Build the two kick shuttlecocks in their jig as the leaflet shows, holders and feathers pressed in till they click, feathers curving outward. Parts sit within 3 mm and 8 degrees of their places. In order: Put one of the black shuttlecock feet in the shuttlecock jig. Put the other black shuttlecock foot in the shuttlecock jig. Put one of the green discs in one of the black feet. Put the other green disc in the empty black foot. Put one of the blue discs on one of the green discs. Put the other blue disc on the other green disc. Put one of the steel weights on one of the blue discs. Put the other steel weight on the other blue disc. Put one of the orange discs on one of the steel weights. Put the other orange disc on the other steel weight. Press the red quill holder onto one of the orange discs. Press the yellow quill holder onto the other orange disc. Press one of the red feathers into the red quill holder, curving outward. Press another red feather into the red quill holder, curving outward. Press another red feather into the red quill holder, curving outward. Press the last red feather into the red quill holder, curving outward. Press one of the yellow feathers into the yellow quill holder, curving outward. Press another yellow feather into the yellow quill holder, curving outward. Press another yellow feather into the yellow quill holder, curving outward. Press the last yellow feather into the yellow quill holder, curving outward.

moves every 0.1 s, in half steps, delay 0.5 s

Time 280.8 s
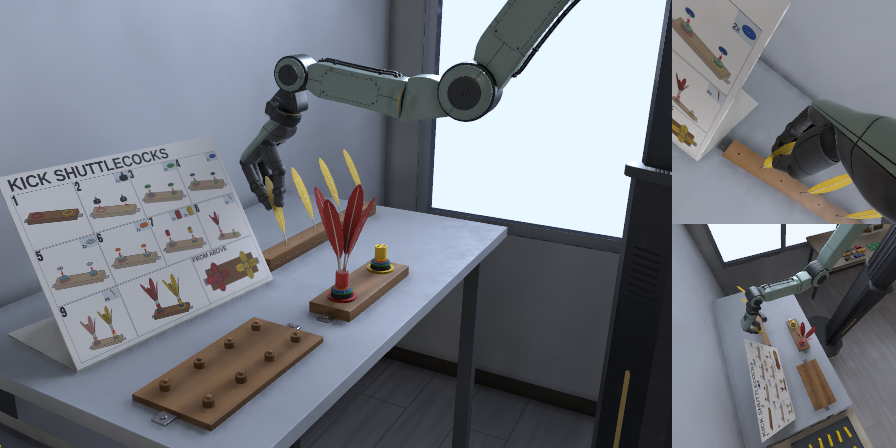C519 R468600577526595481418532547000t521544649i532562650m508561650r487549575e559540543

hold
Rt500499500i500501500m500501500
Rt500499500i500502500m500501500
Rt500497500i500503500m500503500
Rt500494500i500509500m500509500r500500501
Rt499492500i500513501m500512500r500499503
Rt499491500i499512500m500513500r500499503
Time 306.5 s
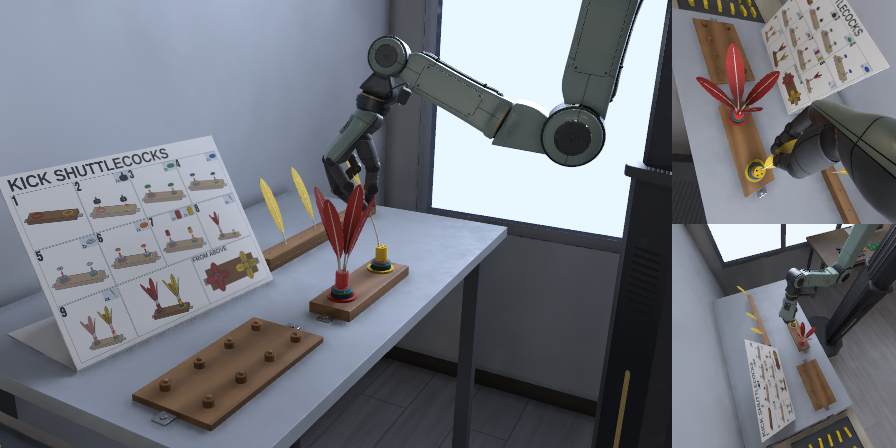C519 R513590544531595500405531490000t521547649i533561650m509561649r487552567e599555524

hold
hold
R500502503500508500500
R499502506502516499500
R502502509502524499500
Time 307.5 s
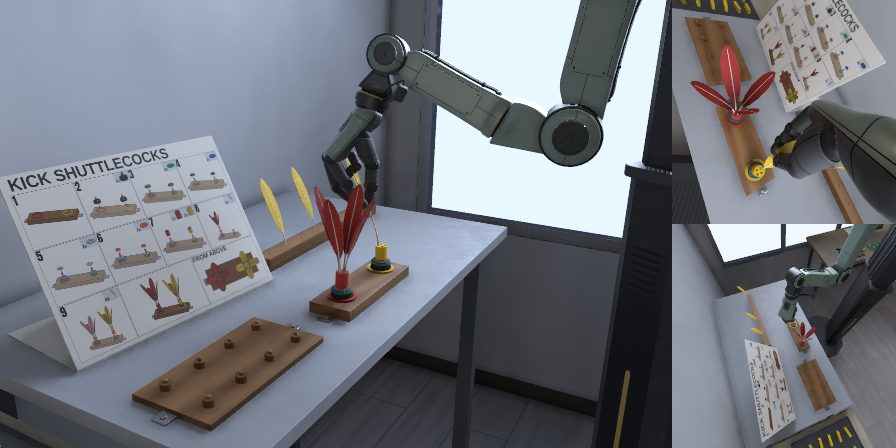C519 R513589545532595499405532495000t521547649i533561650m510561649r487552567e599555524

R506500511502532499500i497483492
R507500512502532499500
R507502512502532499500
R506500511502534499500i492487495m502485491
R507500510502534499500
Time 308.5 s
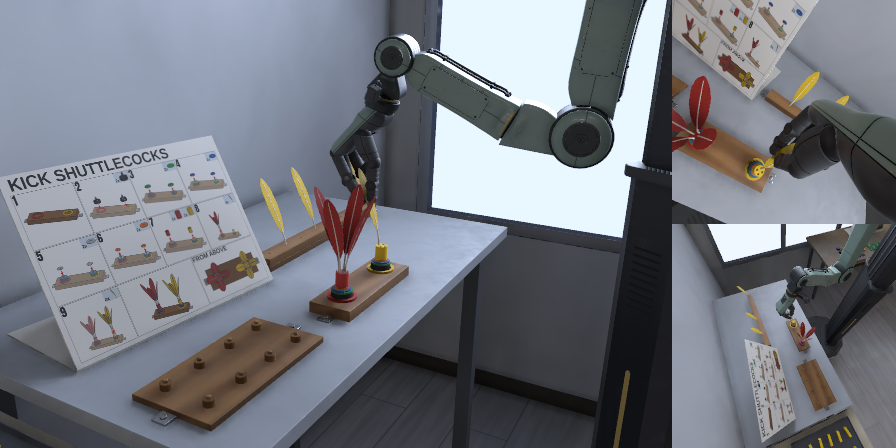C519 R514589551524595480424532556000t519546649i532560650m504561650r487552567e603555523

R511500504502532499500
R511500504502532499500
R508500504502526499500
R505502504502520499500
R504502502
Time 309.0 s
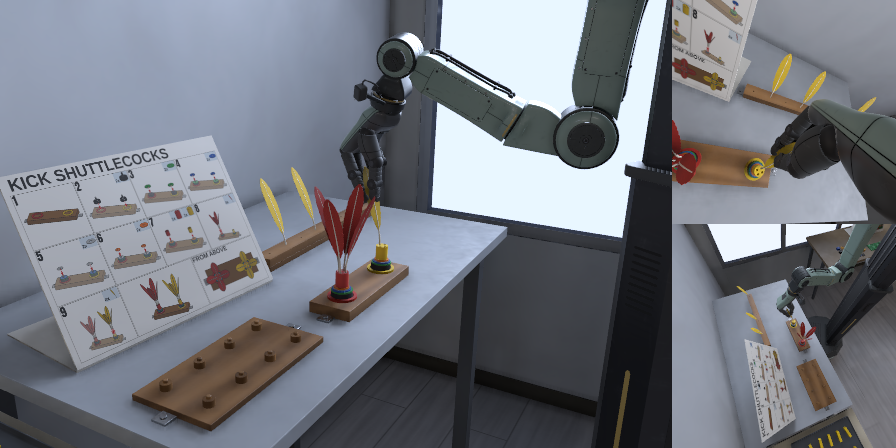C519 R517589553517595473443532576000t519546649i533560650m507561650r487552567e604555522

R503504500499502498500
R500504500
R500502500500500500500
hold
hold
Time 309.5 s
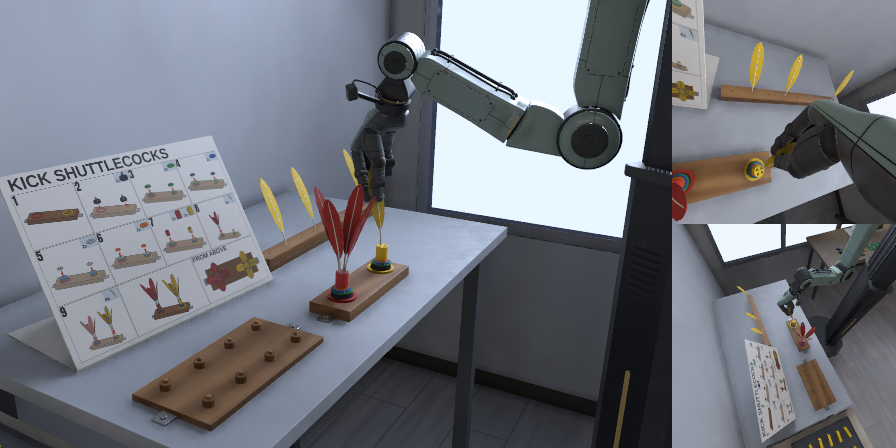C519 R519589554510595471466531589000t519546649i533560650m507562650r487552567e605556522

Rt502517494i496492497m500491495
Rt500499500i500499500m500499500
Ri500501500m500501500
hold
Rt500501500i501505501m500501500
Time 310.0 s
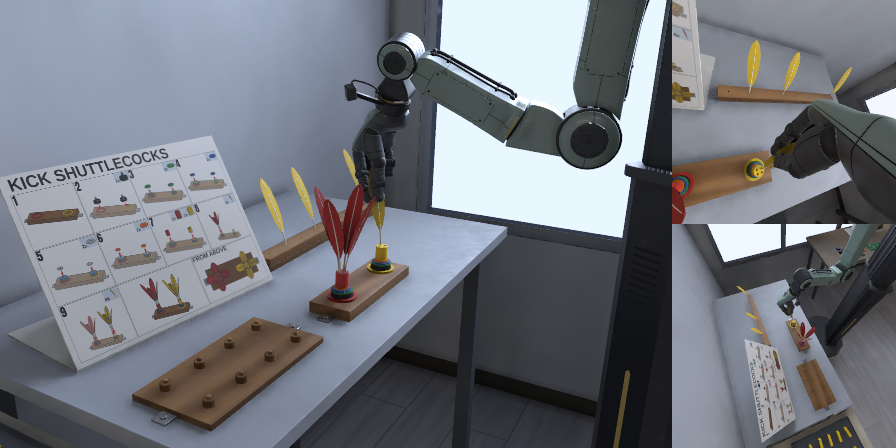C519 R519590554510595470467531589000t519546649i533560650m507561650r487552567e605556522

Rt500500499i501503500m500501500
Rt500497499i501505499m499505500r500500501
Rt501493499i501517499m500509500r500498506
Rt501491499i500518499m501511499r500497508
R500500500t500490500i500516500m501511500r500497508
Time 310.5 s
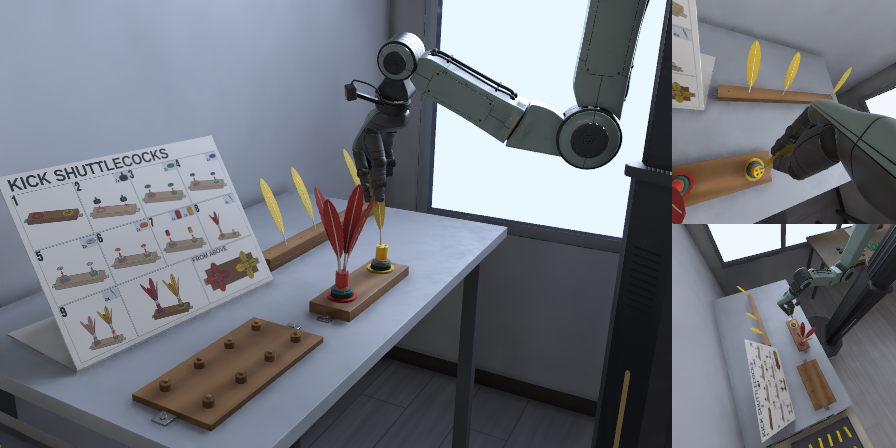C519 R519590554510595470467531589000t519543649i532559650m507563650r487552567e605556522

Rt500495501i498507501r500499506
Rt500499500r500500504
Ri499500500
Rt500501500r500500501
hold
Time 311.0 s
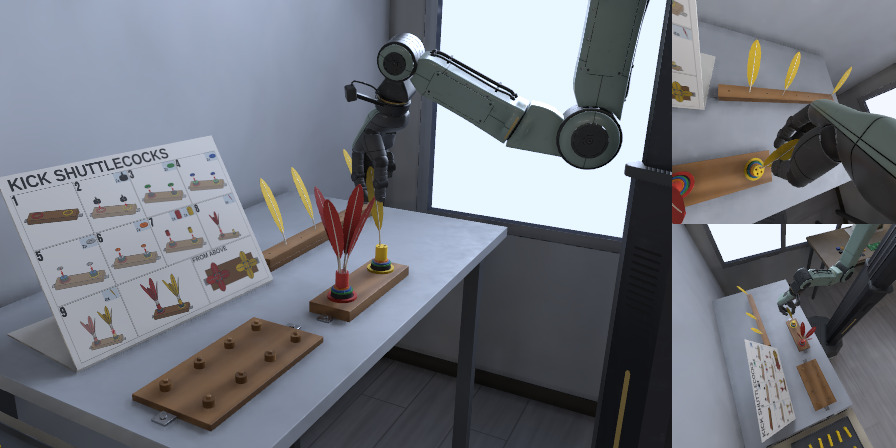C519 R519590554510595470467531589021t520535648i533576649m508574650r487549574e605556522

hold
R500490503501500502500
R498474507504500502500
R496454511508500504500
R492432516512500503500
R491416522515500504500
R491408524516500505500
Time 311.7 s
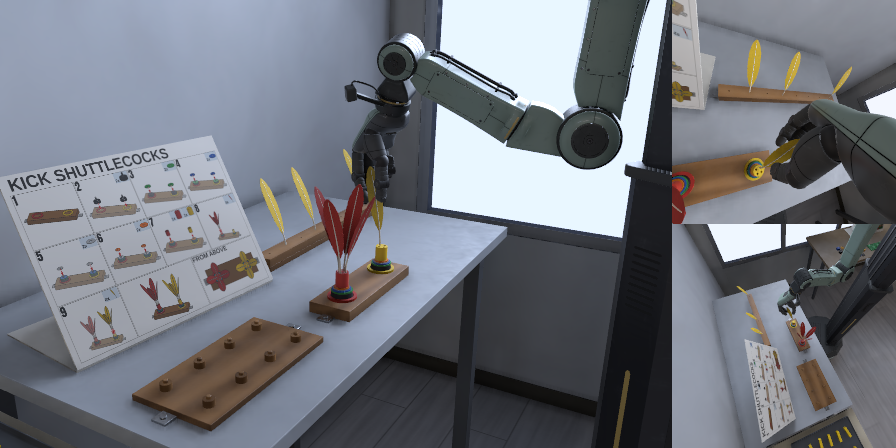C519 R519590554510595470467531589028t520532649i531580650m508579650r487548579e605556522

R490416537514498505500
R486430558510494503500
R484454579504490499500
R485482594499486496500
R483496602496484495500
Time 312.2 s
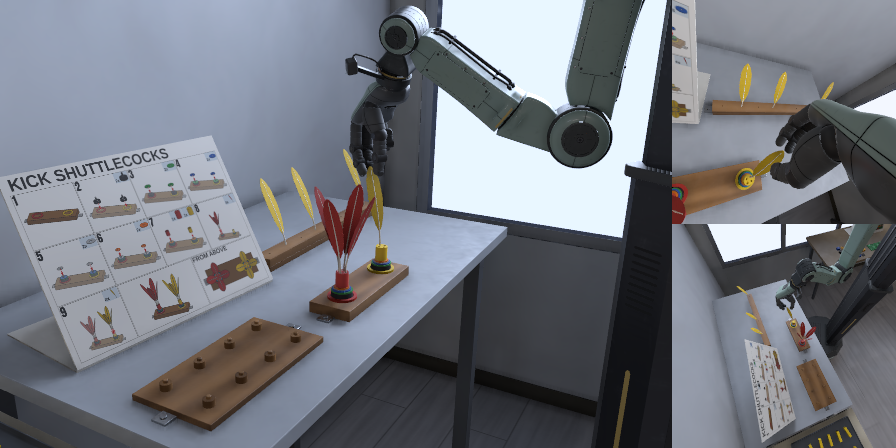C519 R517575558506598479466521592028t519532649i531580650m508579650r487548579e600555523

R483500602496484495500
R485500601498484497500
R484500599498484497500
R483502602498482497500
R483506602495482496500
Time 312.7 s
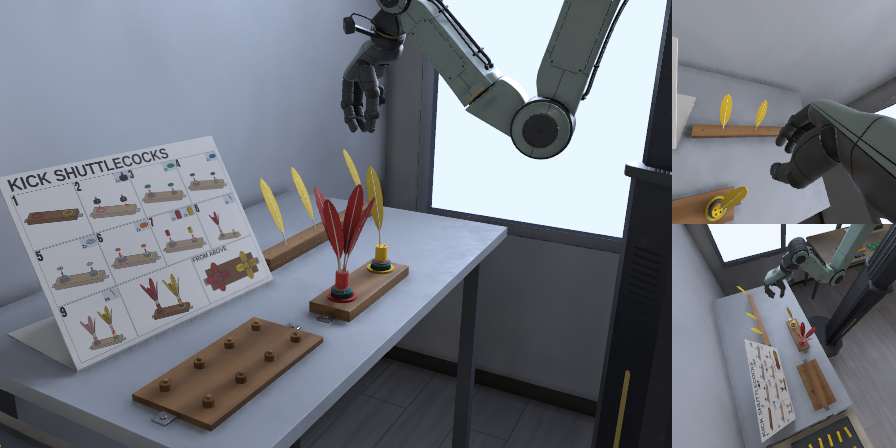C519 R513559576506599486459515590028t519532649i531580649m508579650r487548579e587553531

R484514599495482496500
R484520599496482495500
R484526596496482495500
R482534590496480495500
R484538582496480498500
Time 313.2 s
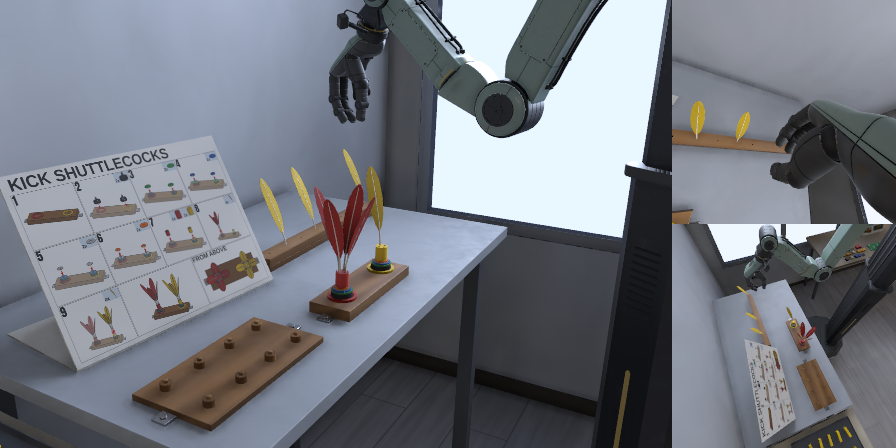C519 R509560607514598483444522580028t519532649i531580649m508579650r487548579e574545551

R486538575496482498500
R488538568498484497500
R490534560498484497500
R489532553499486498500
R489530548499488498500
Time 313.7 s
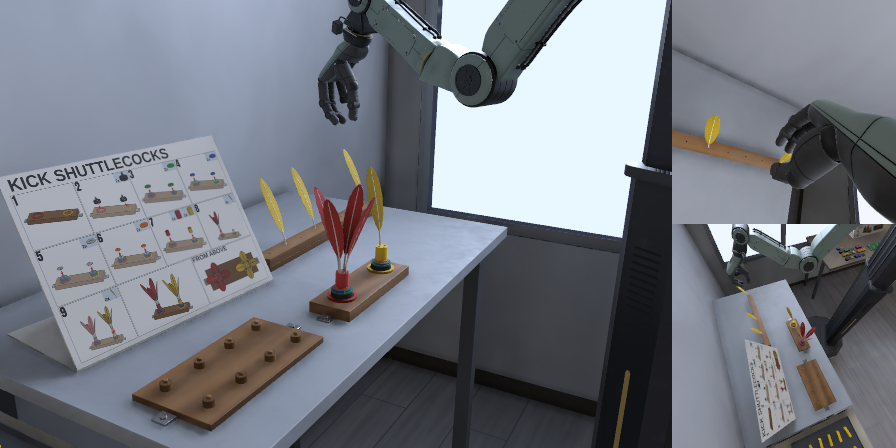C519 R505565631522595480433530568028t519532649i531580649m508579650r487548579e568535566

R495534541499488498500
R505548531500490500500
R515560516500494500500
R520562497
R524560485
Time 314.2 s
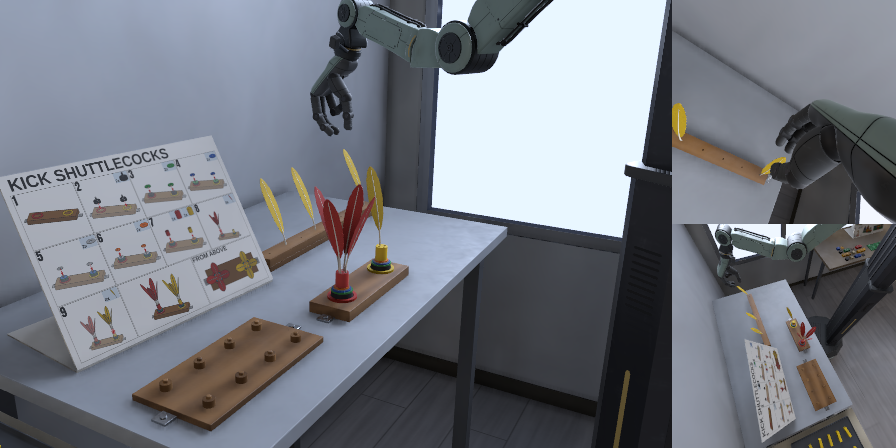C519 R502576651530593479424536554028t519532649i531580650m508579650r487548579e562519583

R529562481
R527556483
R522544486
R514530492
R506514495500498500500
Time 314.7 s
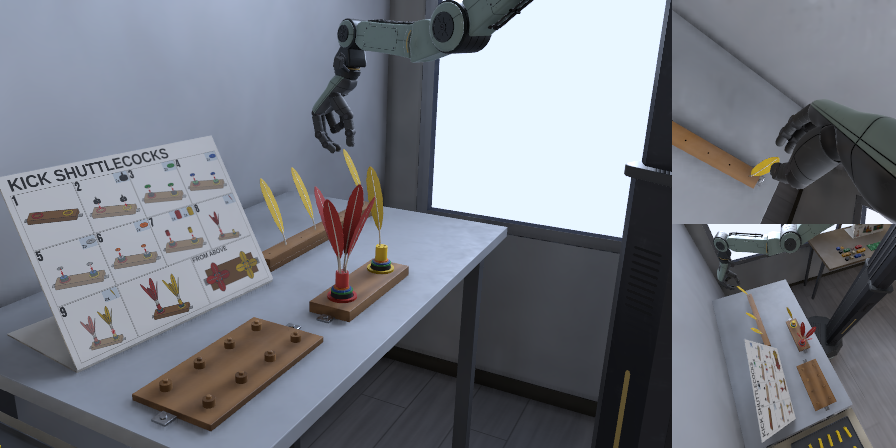C519 R505588656533592480422538549028t519532649i531580650m508579650r487548579e562515587

hold
hold
hold
Rt500503500i500499501m500496500
Rt500505500i500496501m500494500
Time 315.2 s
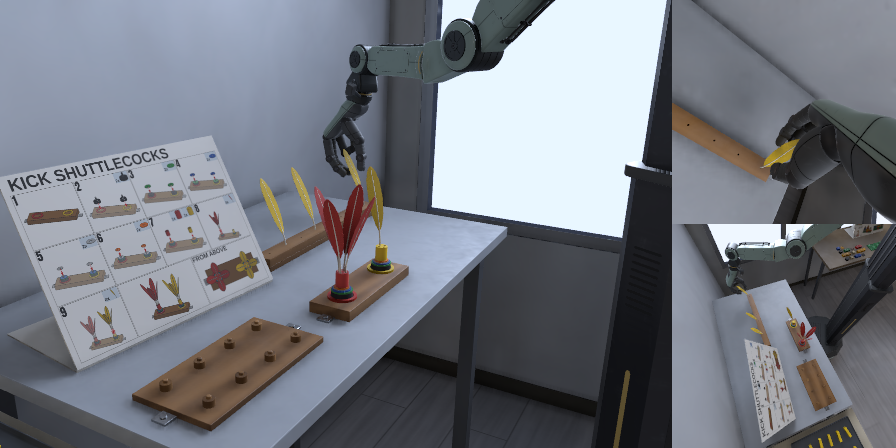C519 R511601652532593480421538549028t519532649i531580650m508579650r487548579e567523583

Rt500505500i500495500m500494500
Rt500504500i500493500m500494500
Rt500504500i500494500m500494500
Rt500504500i500494500m500494500
Rt500504500i500493499m500494499
Rt500505500i500493499m500494499
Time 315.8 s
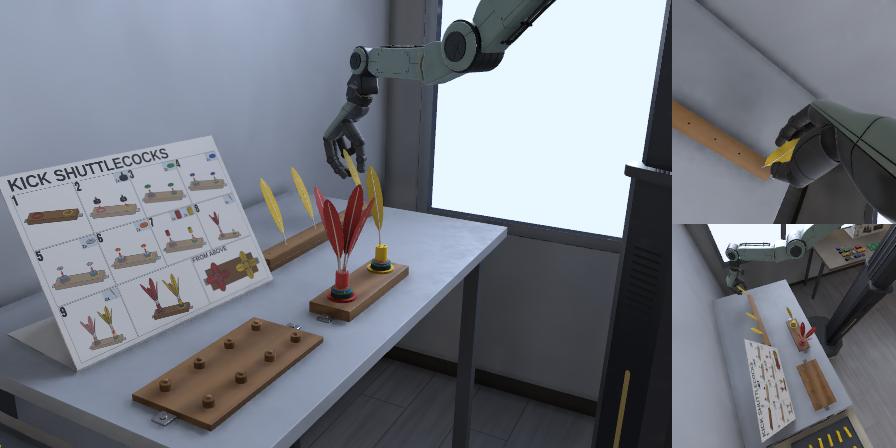C519 R511601652532593481421538548023t520535649i531578650m508576650r487548579e567523583

Rt500505500i500494500
Rt500505500
Rt500501500i499500500
Rt500502499i499500499r500500499
Rr500500498
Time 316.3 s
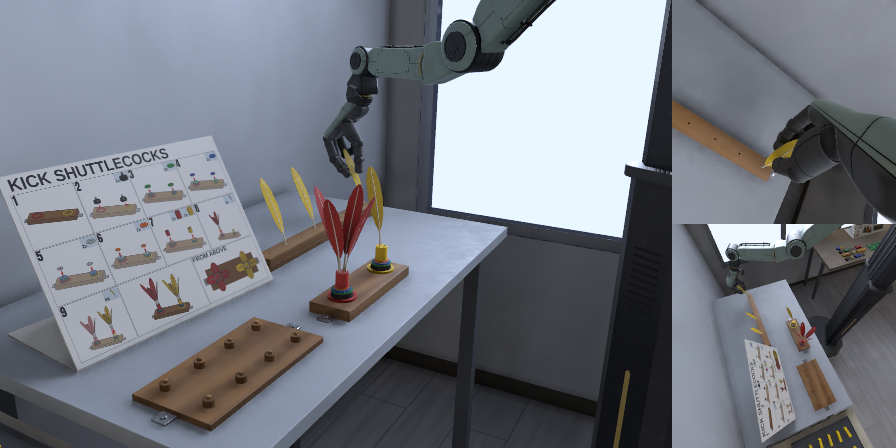C519 R511601652532593481421538548006t520541649i531568650m508566650r487548579e567523582

Rt500504499i500497499m500497499r500501497
hold
R500494500
R499478498
R500460497
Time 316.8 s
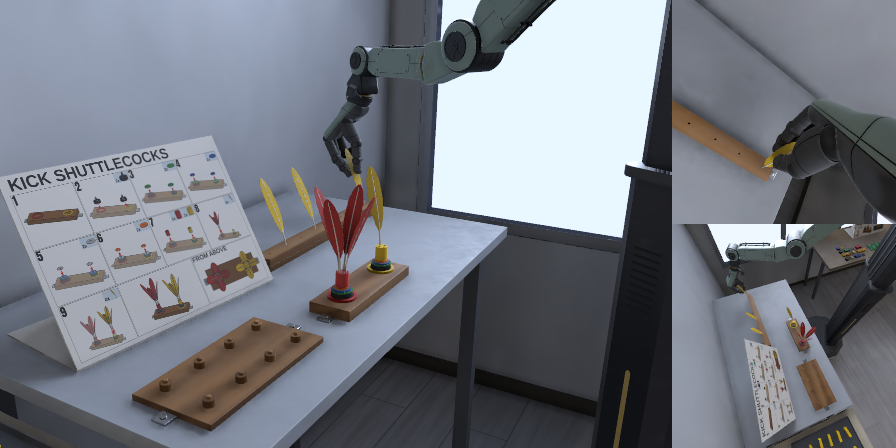C519 R511601652532593481421538548000t520545649i531564650m508563650r487548579e567523583

R506446495
R520442487
R538452474
R550464463499498498500
R540474443497490500500
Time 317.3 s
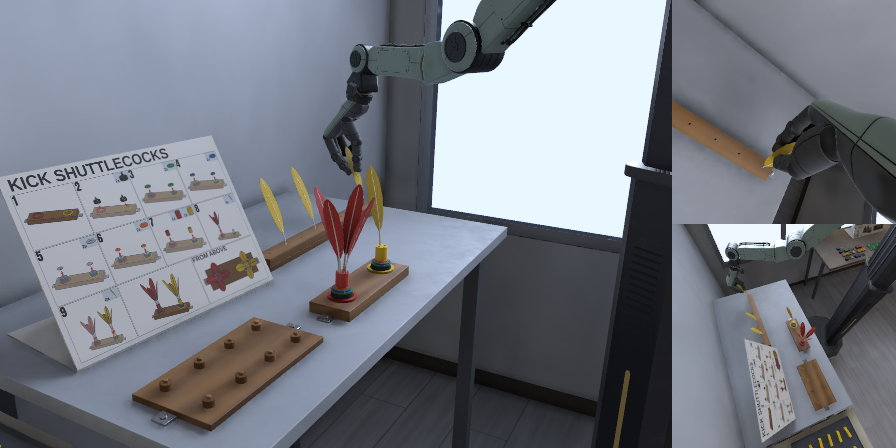C519 R511599652532593481421538549000t520545649i531563650m508562650r487549576e567523582

R521482417497480500500
R499492401497474500500
R484498398497470500500
R478500397497468500500
R477502398497468500500
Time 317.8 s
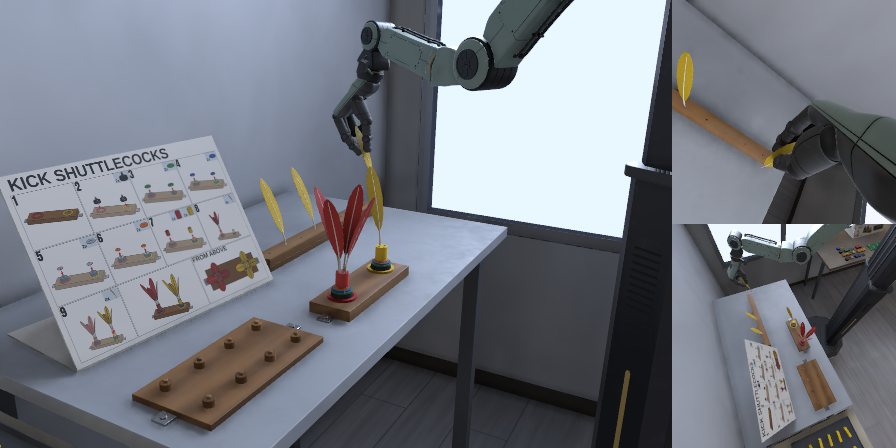C519 R518586647532593482421537548000t520545649i531563650m508562650r487549576e573532575

R477502398497468500500
R477500398496468501500
R475500396496468501500
R475502396497468500500
R477502395497468500500
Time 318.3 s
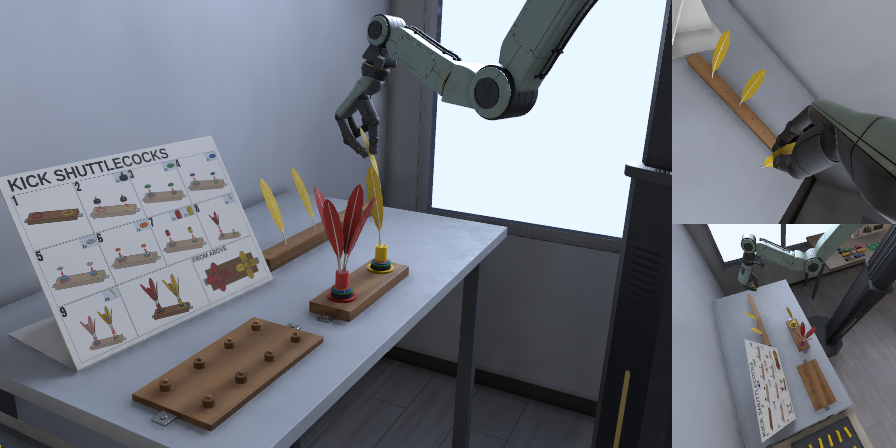C519 R518583621534593490411536527000t520545649i531563650m508562650r487549576e578543559

R475500396497468502500
R478500397497468502500
R478502397496468501500
R477502398496470501500
R477500398498470501500
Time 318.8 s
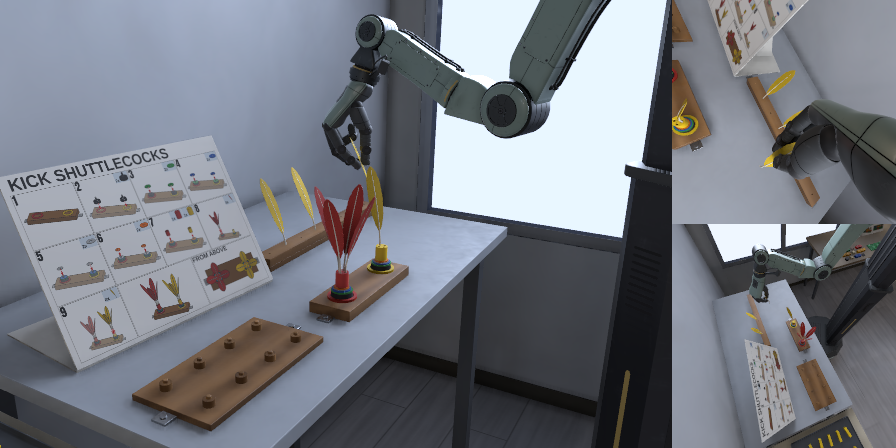C519 R512583593536593500407536499000t520545649i531563650m508562650r487549576e580548546

R486502404498472501500i500499500r500500499
R500502413497476502500
R518502430497482502500
R532504446497490500500
R537506463497496500500
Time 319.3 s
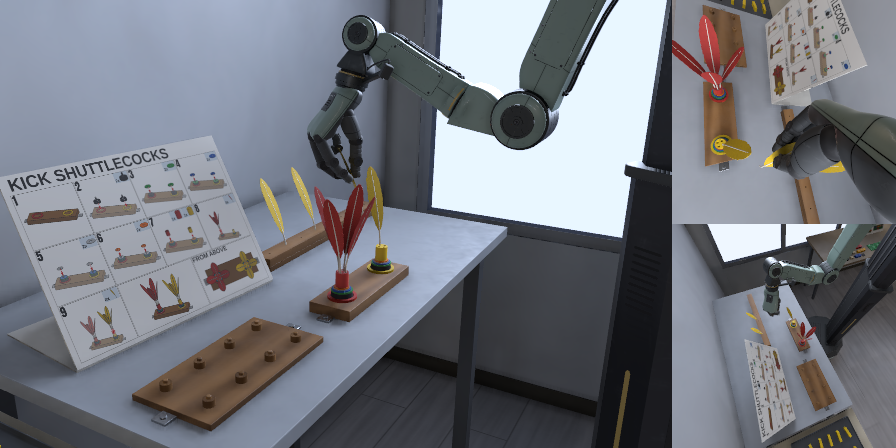C519 R505583563533594510412534468000t520545649i531563650m508562650r487549576e582551534

R532504476
R522502486
R508502494
hold
hold
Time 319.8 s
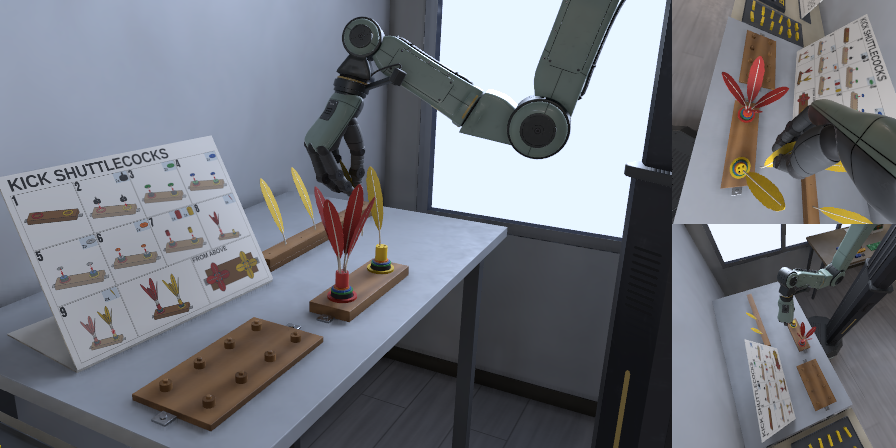C519 R508584544530594515418534453000t520545649i531564650m508562650r487549575e588553528

hold
hold
R507504500
R513508500
R511508502
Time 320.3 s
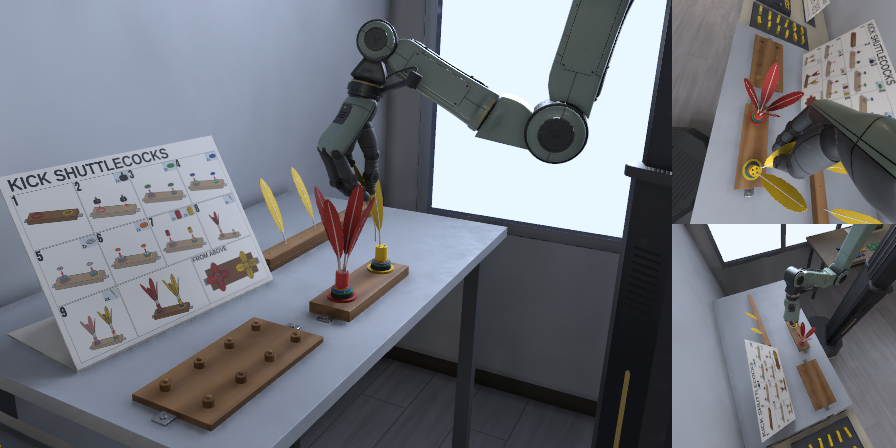C519 R512584540529594515418533453000t520545649i531564650m508562650r487549575e593554526

R506506501
R500506500
R498508501
R498512501
R500514500
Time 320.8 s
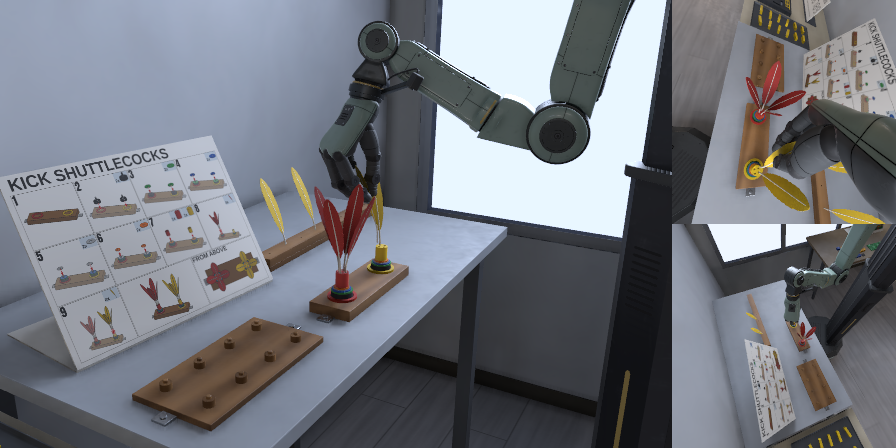C519 R514585540530594515418533453000t520545649i531564650m508562650r487549575e594554526

R500510500
hold
hold
hold
R503498500498498501500t502511497i498495498m500495498
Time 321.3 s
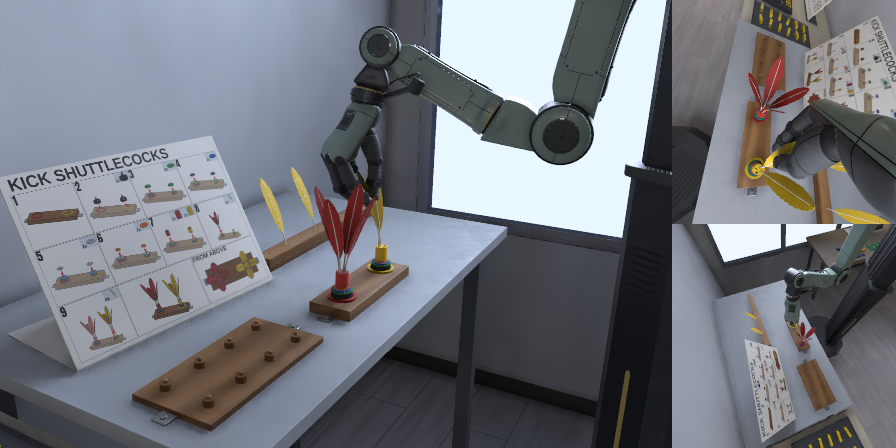C519 R514588541530594514418533453000t520545649i531564650m508562650r487549575e595555525

R503498500498494501500t503521492i497490496m499490495r500500498
R501500502498494501500t504531487i496485494m498485492r500500497
R501500502498496501500t504531486i496485493r500500497
Rr500501497
Rm496485492r500501497
Rr500501497
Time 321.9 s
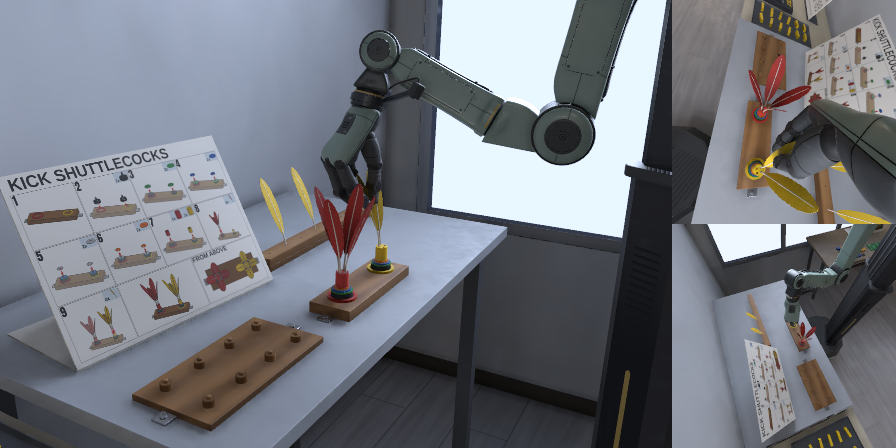C519 R514589541529595514419532451000t520546649i531563650m508561650r487549575e596555525

Rr500501497
hold
Rm502487492
hold
R500502500498498497500
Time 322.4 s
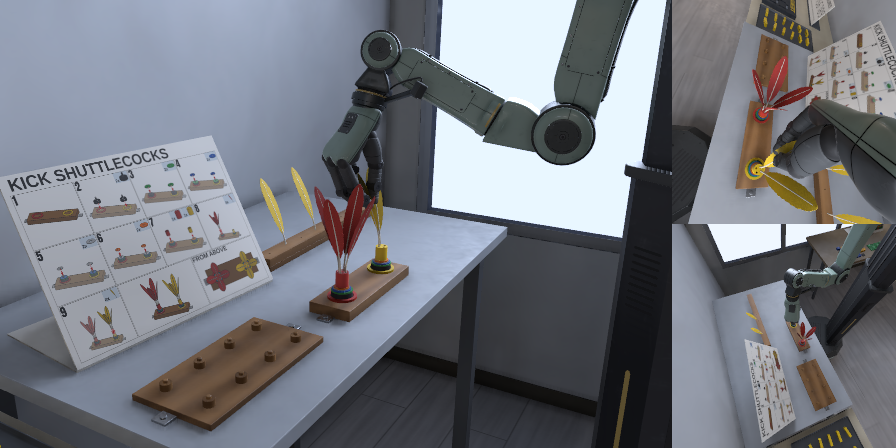C519 R514589541528595514420531449000t520547648i529563650m509561650r487550570e596555525

R499506498496496498500
R500512500
R504518502
R508520504499500498500t504531487i498485494
R511526504
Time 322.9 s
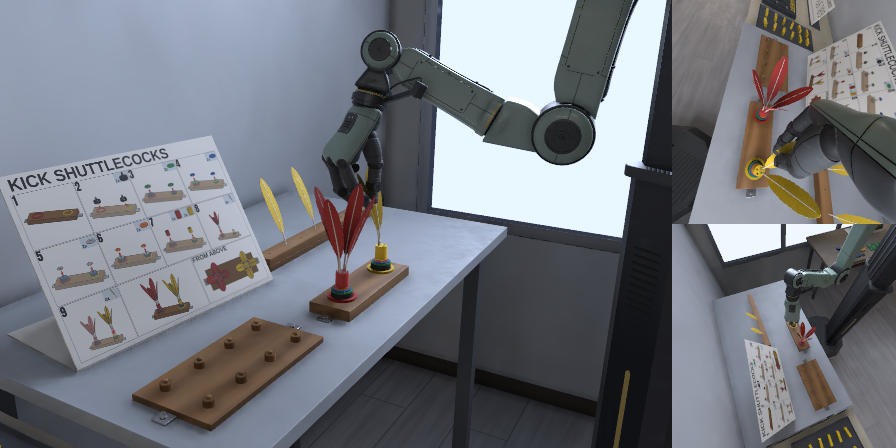C519 R514589541528595514420531449000t519547648i529563650m504560649r487551568e596555525

R509526506
R509524506500500497500
hold
R511524504
hold
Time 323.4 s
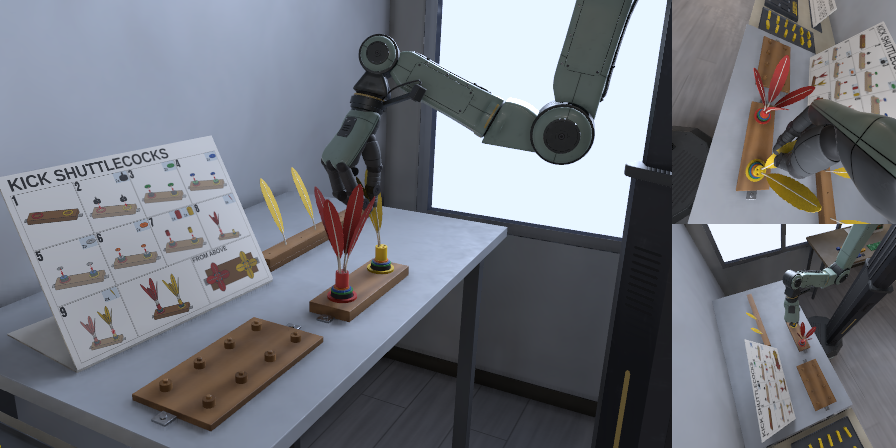C519 R514590540528595513421531447000t519547648i530563650m504560649r487551568e595554526

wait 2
R508516504
R504510502
R503504500
R503498500
R500494500
R499494498
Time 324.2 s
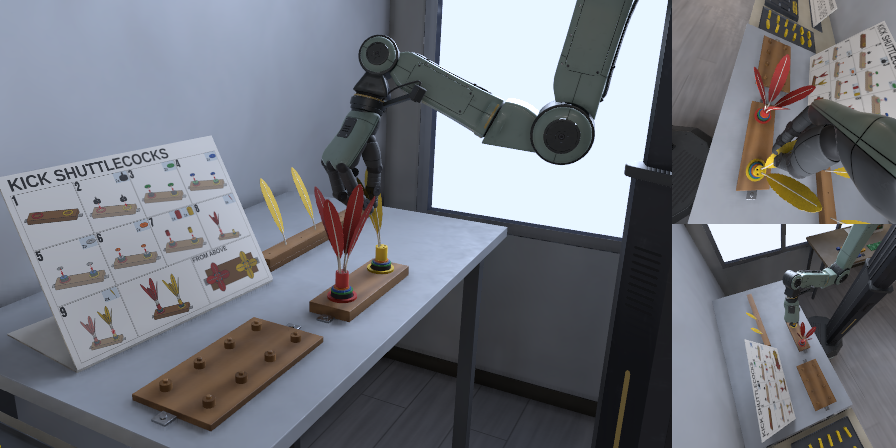C519 R514591541528595513421531447000t520547649i531562650m504559649r487551568e595555526

R499496498
hold
hold
hold
R498502504500508500500
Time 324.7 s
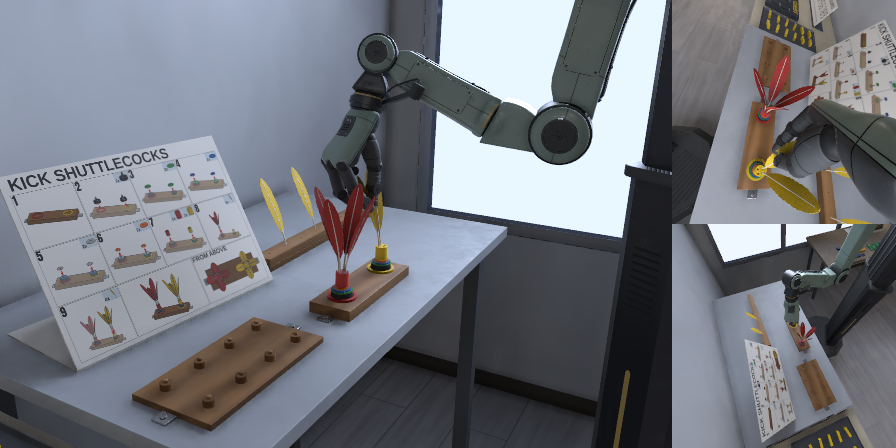C519 R514590541529595513421532447000t520547649i531563650m504560649r487551568e595555526

R498504507500518500500
R497504510500526500500
R497502512500532500500
R497500512500534500500
R497500512500536500500
R497500512501536502500
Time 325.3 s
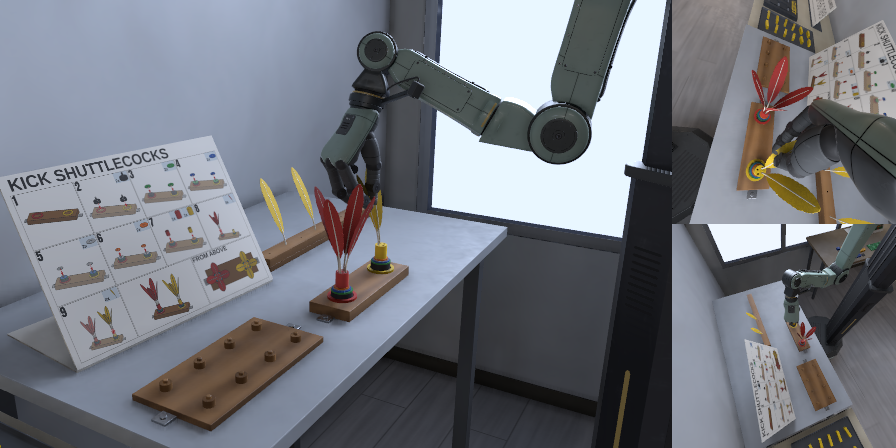C519 R514589541530595512420532449000t520547649i531563650m504560649r487551568e594554526

R500500513501534502500
R502500513500534500500
R501500514502536499500
R501500512502536499500
R501500512501534502500
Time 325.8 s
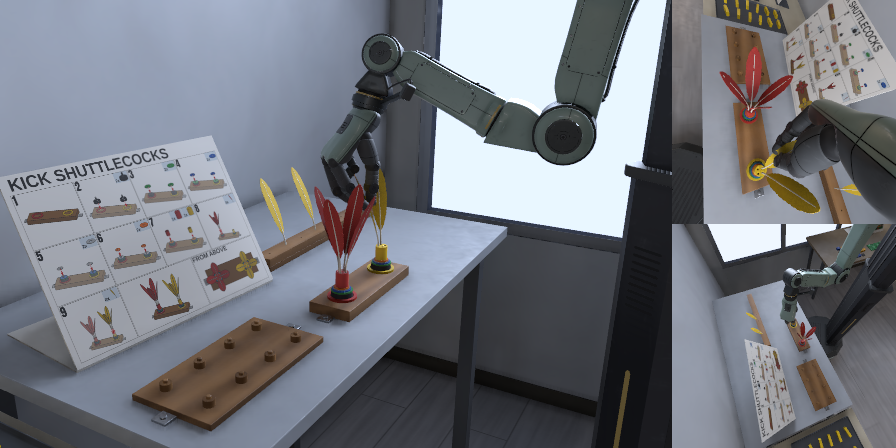C519 R513590544532595501408532478000t520547649i531563650m504560649r487551568e597555525

R504500512501534502500
R506500511502534499500
R506500511502534499500
R506500511500536500500
R506500511500536500500
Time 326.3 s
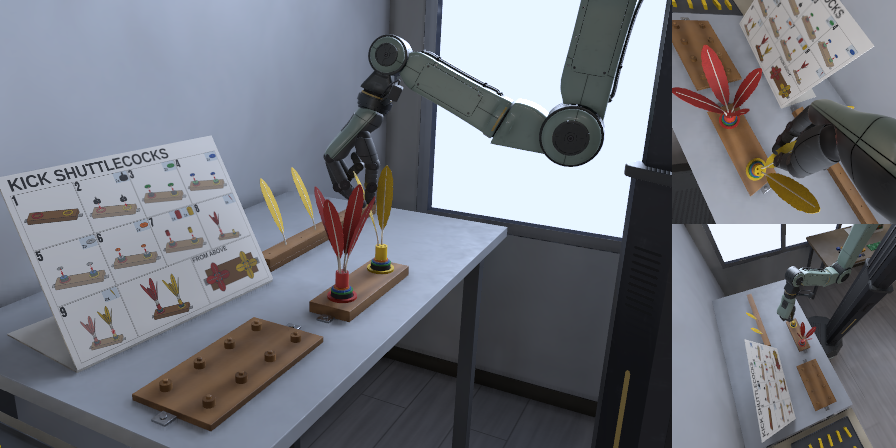C519 R513590547531595491406532508000t520547649i531563650m504560649r487551568e599555524

R507500510502534499500
R510500510502534499500
R510500510502534499500
R509500508502534499500
R509500508500536500500
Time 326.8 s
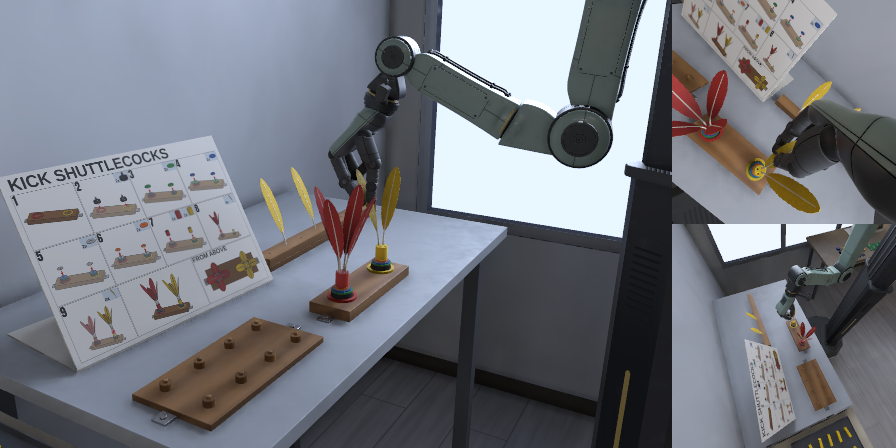C519 R514590549526595482414532539000t520547649i531563650m504560649r487551568e603555523

R510500507500536500500
R510500507502532499500
R509500506502526499500
R507500502500520500500
R504502502500512500500
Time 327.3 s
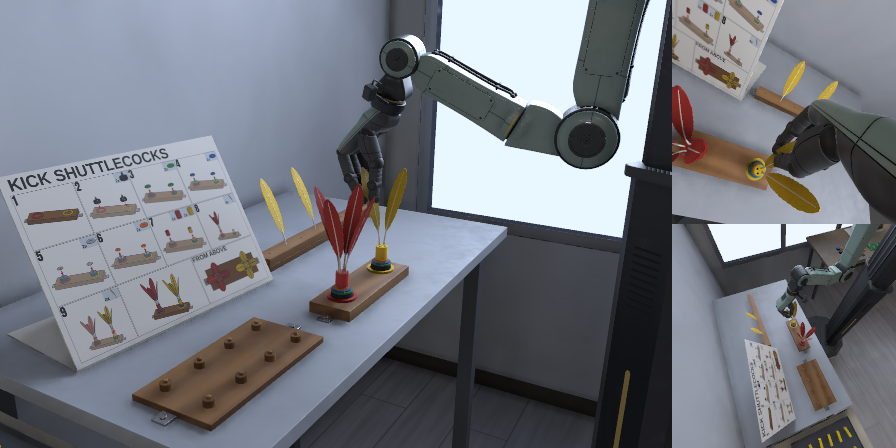C519 R516590552519595475432531566000t520547649i531563650m504560649r487551568e605556522

R503504500
hold
hold
Rt502524490i497489495m502488493
Rt501508497i499496498m501496498
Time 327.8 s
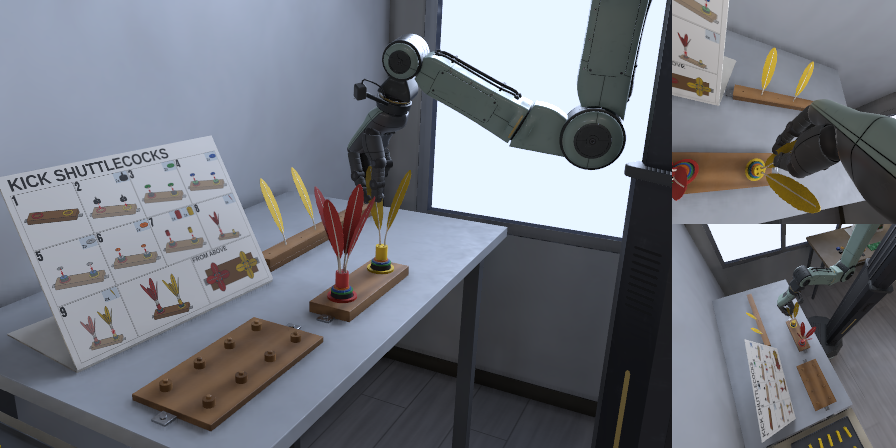C519 R518590553511595470453531582000t520547649i531563650m504560649r487551568e607556521

Rt500499500i500501500m501500500
Rm501501500
Ri500501500m500501500
Rt500500499i500501500m499501500
Rt500498500i500503500m499503500
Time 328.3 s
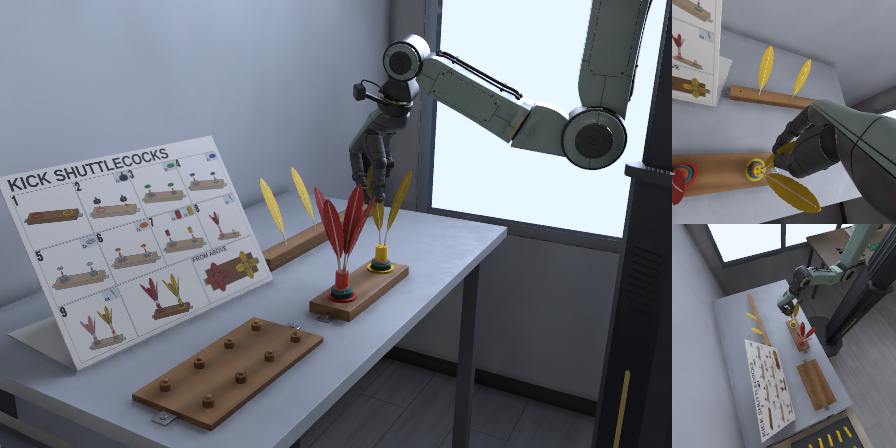C519 R518590553510595470454531583000t520546649i531563650m503560649r487551568e607556521

Rt500494500i500509500m500509500r500499503
Rt500491500i500511500m502512500r500499506
Rt500490500i500511500m502513501r500499506
Ri500507500m503509501r500499507
Rt500497500m503505500r500499506
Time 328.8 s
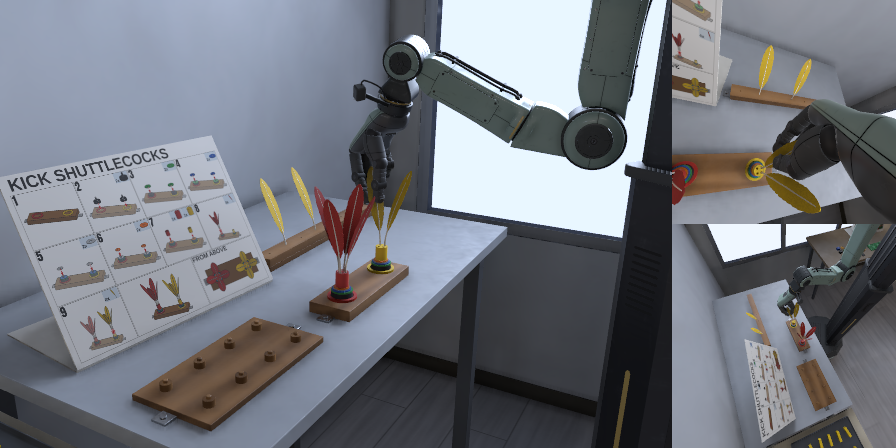C519 R518590553511595470454531583000t520544649i531565650m503562649r487551568e607556521

hold
hold
hold
Rr500499501
hold
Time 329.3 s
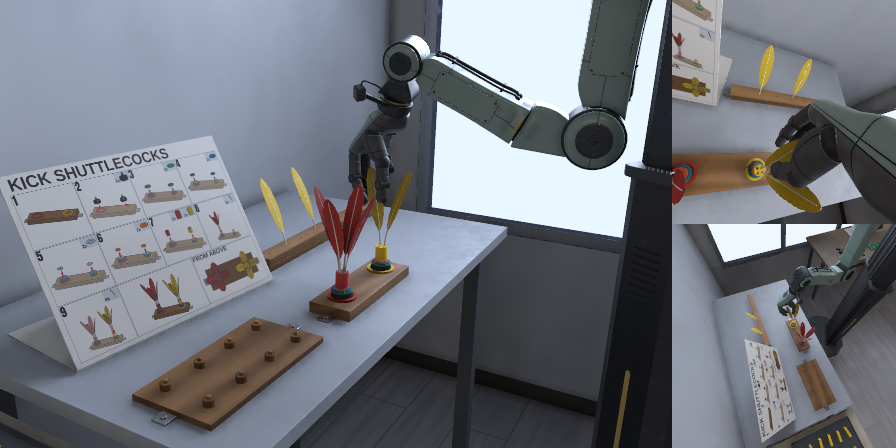C519 R518590553511595470454531583026t520533649i531579650m506578650r487549576e607556521

hold
R498496501
R496480505503500500500
R496462511507500502500
R495438516511500504500
R493418520513500508500
R489404523516502508500
R486404525515500506500
R469424525508486501500
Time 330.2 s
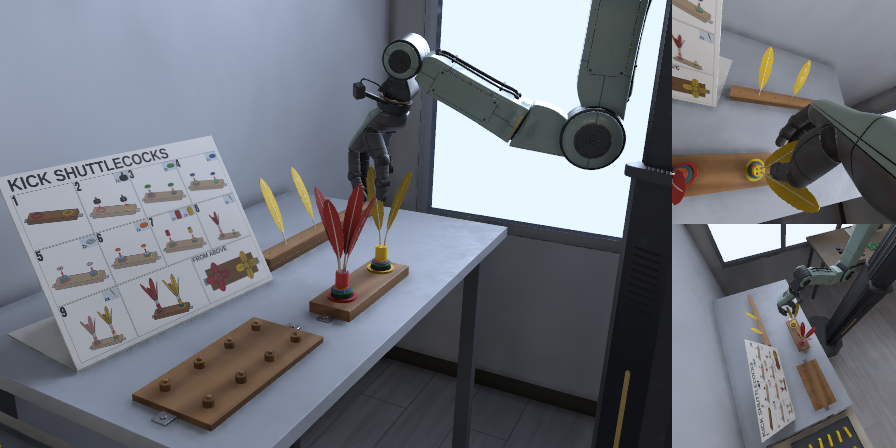C519 R518588554510595471454530584028t520532649i531579650m508579650r487548580e606556522

R453450525501474494500
R444476522496470491500
R438498521493468488500
R425516523492470489500
R414528529491476492500
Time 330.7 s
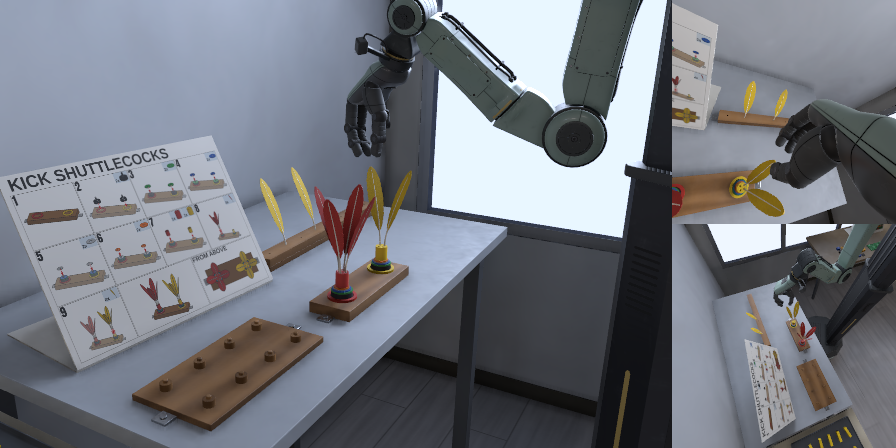C519 R515566560503599484453516587028t520532649i531579650m508579650r487548580e598555524

R408536533494480492500
R406540537496482495500
R409540535496486498500
R415538533496488498500
R421534531497488500500
